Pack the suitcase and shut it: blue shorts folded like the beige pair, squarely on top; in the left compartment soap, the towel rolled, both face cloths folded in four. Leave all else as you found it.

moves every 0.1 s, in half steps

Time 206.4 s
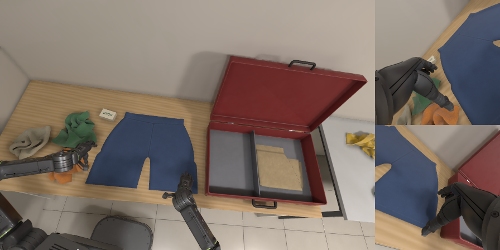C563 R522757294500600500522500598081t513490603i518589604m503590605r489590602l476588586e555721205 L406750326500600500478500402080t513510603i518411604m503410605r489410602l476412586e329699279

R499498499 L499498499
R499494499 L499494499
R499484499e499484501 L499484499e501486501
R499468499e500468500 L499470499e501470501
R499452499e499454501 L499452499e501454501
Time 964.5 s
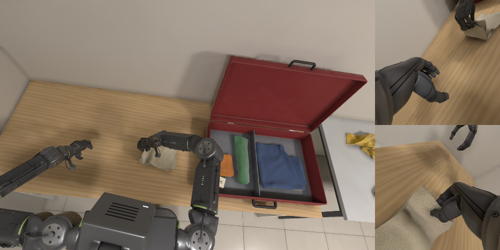C563 R469772342500600500400500506000t512527604i517538604m503539605r489539603l477540592e544685312 L399752328500600500452500412049t512492604i517429605m503430605r489429602l477427592e348684250

R521460497
R520460495
R523452498
R527446497
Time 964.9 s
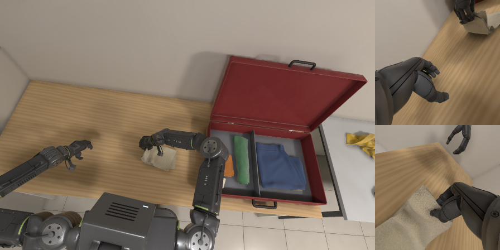C563 R473765342500600500400500507000t512527604i517538604m503539605r489539603l477540592e548680312 L399752329500600500452500412049t512492604i517429605m503430605r489429602l477427592e348684250

R527440497
R530438497
R528438496
R528438496
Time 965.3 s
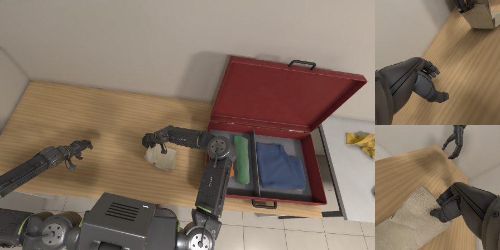C563 R477755342500600500400500506000t512527604i517538604m503539605r489539603l477540592e553672310 L399752328500600500452500412049t512492604i517429605m503430605r489429602l477427592e348684250

R528436496
R530436497
R530436497
R528442496
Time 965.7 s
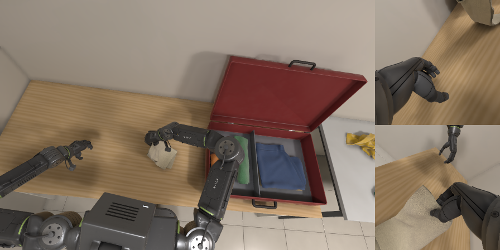C563 R481745342500600500400500507000t512527604i517538604m503539605r489539603l477540592e558666307 L399752328500600500452500412049t512492604i517429605m503430605r489429602l477427592e348684250

R521456497
hold
hold
hold
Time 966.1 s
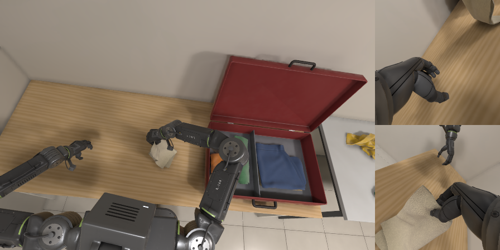C563 R483741341500600500400500506000t512527604i517538604m503539605r489539603l477540592e561663305 L399752328500600500453500412049t512492604i517429605m503430605r489429602l477427592e348684250

hold
hold
hold
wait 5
R506482500501506507500
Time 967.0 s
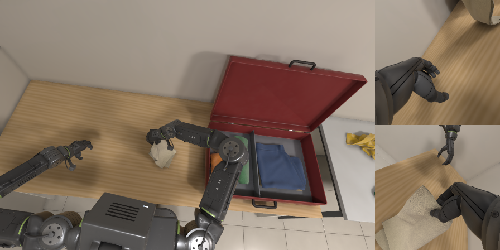C563 R483741341500600500400500506000t512527604i517538604m503539605r489539603l477540592e561663305 L399752328500600500453500412049t512492604i517429605m503430605r489429602l477427592e348684250

R510464505502512511500
R514448506504518516500
R515444508502520517500
R517444509502520517500t505531485
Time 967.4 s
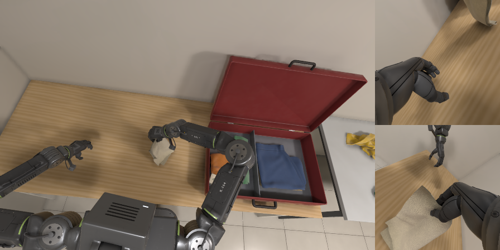C563 R485733343492600502402492516000t512527604i517538604m503539606r489539603l477540592e566660302 L399752328500600500452500412049t512492604i517429605m503430605r489429602l477427592e348684250

R516446512502522517500
R519452515503524519500
R522458518506528521500
R523464522509530522500
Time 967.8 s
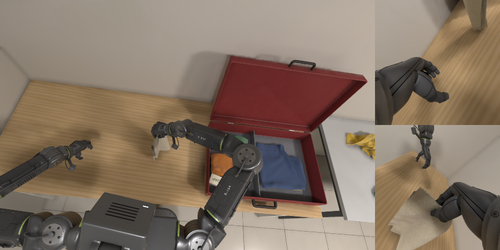C563 R487726346482598506406481529000t511527604i517539604m503540606r489539603l477540592e571658298 L399752329500600500452500412049t512492604i517429605m503430605r489429602l477427592e348684250

R526466525510530523500
R526468525510530523500
R526468525510530523500m501489494
R532468525510530523500
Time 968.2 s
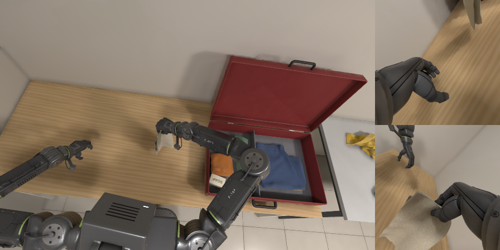C563 R491721351472595516415468542000t511528604i517539604m503540606r489539603l477540592e576656294 L399752328500600500453500412049t512492604i517429605m503430605r489429602l477427592e348684250

R536468524509532522500
R549464520508534517500
R560460518507538510500
R573458517505540506500
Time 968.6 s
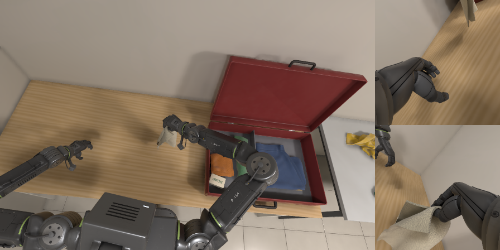C563 R499715355467591526428458556000t511528604i517538604m504540606r489539603l477540592e579652288 L399752329500600500452500412049t512492604i517429605m503430605r489429602l477427592e348684250

R581456515506542503500e508438452
R587456515506542503500e522460447
R590456515506542503500e535484446
R590456515506542503500e543502447
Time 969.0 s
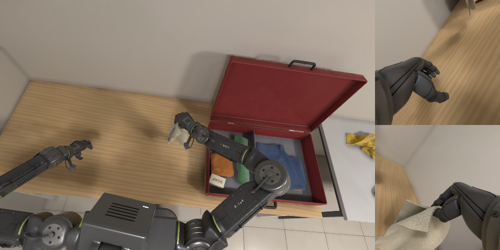C563 R512708358472589536444454569000t510528604i517538604m504540607r489539603l477540592e583644280 L399752328500600500452500412049t512492604i517429605m503430605r489429602l477427592e348684250

R589456514504542502500e542508448
R587458512504542502500e540510449
R587458512504540502500e535510452
R589460511504540502500e533514456
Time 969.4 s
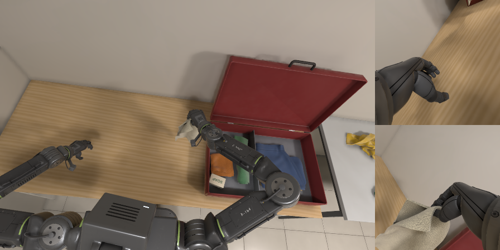C563 R527701361480588544462452579000t510529603i517538604m504541607r489539603l477540592e589646271 L399752328500600500452500412049t512492604i517429605m503430605r489429602l477427592e348684250

R587462509504540502500e531516457
R589468505501536501500e533520456
R591476501500530500500e531526457
R592482497497526500500e531532457
